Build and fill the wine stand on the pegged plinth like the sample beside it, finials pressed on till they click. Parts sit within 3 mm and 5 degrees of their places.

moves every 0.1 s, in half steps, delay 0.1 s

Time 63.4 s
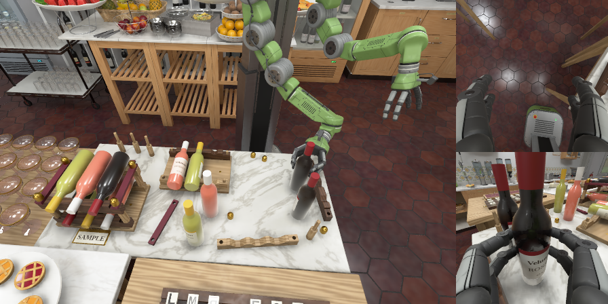C547 R570666391439525424422503563049t519468646i518533646m482533646r482468646e553616480 L669633433518592464412499452126t518574647i518426647m482426647r482574647e625605519

R437474514479522481500
R433488513478524479500
R437494512476524477500
R439496511476524477500
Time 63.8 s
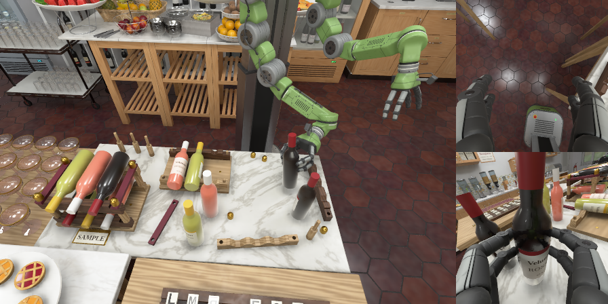C547 R557662393432524431435523572049t519468646i518533646m482533646r482468646e546618483 L669633433518592464412499452126t518574647i518426647m482426647r482574647e625605519

R441498513478524479500
R445498512478524479500
R446500514476524479500
R446498514476524479500
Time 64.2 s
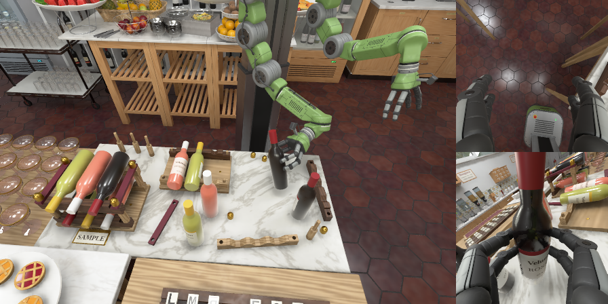C547 R545662395425525439453544576049t519468646i518533646m482533646r482468646e541620485 L669633433518592464412499452126t518574647i518426647m482426647r482574647e625605519

R445500512478524479500
R449498511478524477500
R449498511478524477500
R449498511478524479500
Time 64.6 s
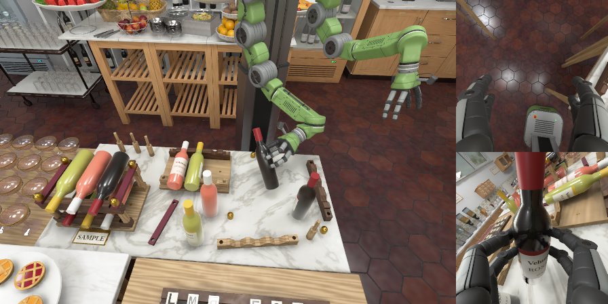C547 R534663397419529448475562574049t519468646i518533646m482533646r482468646e538621486 L669633433518592464412499452126t518574647i518426647m482426647r482574647e625605519

R449498511478524479500
R450498513476524479500
R450496513476524479500
R449496511478524479500
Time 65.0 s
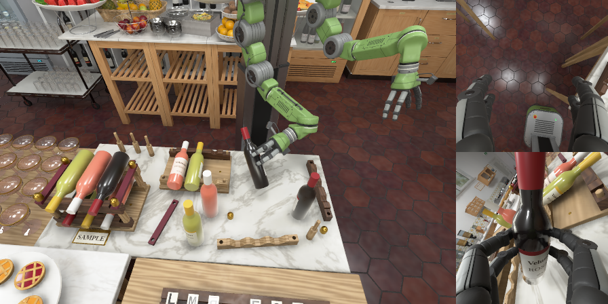C547 R525664399417534456495574567049t519468646i518533646m482533646r482468646e534622487 L669633433518592464412499452126t518574647i518426647m482426647r482574647e625605519

R449498511478524477500
R449498511476524477500
R447496511476524479500
R446496514476524479500
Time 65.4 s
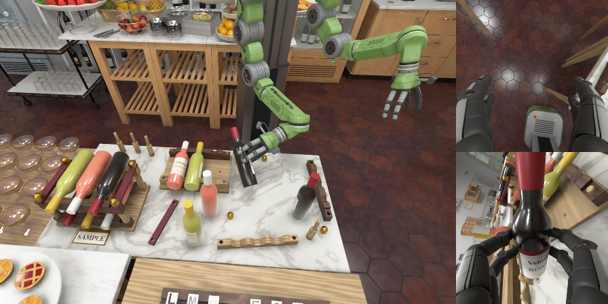C547 R513664401416542466521583552049t519468646i518533646m482534646r482468646e530622489 L669633433518592464412499452126t518574647i518426647m482426647r482574647e625605519

R447496511478524479500
R446500514478524477500
R445500512476524477500
R444502514476524479500
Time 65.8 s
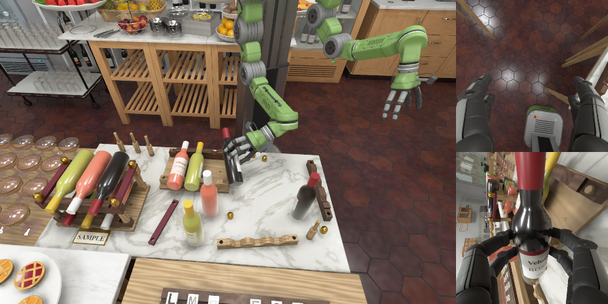C547 R501665403418551473542585533049t519468646i518533646m482534646r482468646e527623492 L669633433518592464412499452126t518574647i518426647m482426647r482574647e625605519

R441504513476522479500
R440512515478522479500
R442520515478524479500t499536484m501445470r501551474
R453526512481520482500
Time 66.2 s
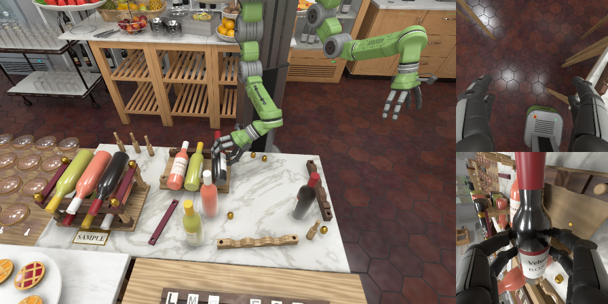C547 R489668406423560478559580512049t519468646i518533646m482533646r482468646e525624495 L669633433518592464412499452126t518574647i518426647m482426647r482574647e625605519

R467528508482516486500
R483528506487512489500
R493520506492508492500
R499510504495504495500
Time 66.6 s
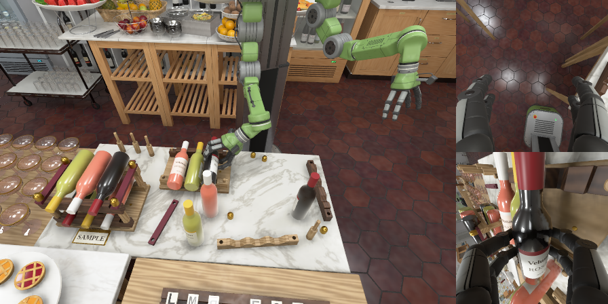C547 R483674407427565480566575498049t518468646i518533646m482534646r482468646e524624496 L669633433518592464412499452126t518574647i518426647m482426647r482574647e625605519

hold
hold
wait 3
R505494503
hold
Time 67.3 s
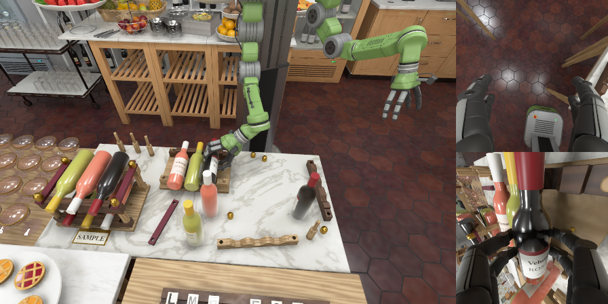C547 R482676407428566480568573495049t518468646i518533646m482534646r482468646e524624496 L669633433518592464412499452126t518574647i518426647m482426647r482574647e625605519

hold
hold
R503504503498500500500
R502514501496500501500
R502520501496498501500
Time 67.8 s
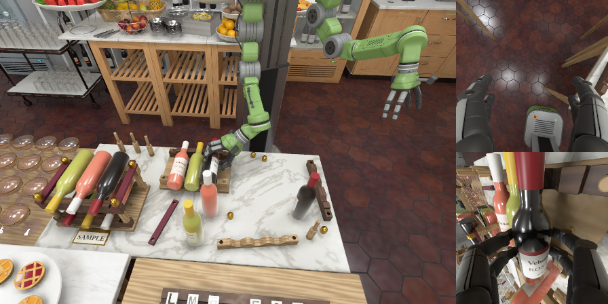C547 R483676407428566480568573495049t518468646i518533646m482534646r482468646e524624496 L669633433518592464412499452126t518574647i518426647m482426647r482574647e625605519

R502518501496498501500
R501514504
R501510504
R501506504
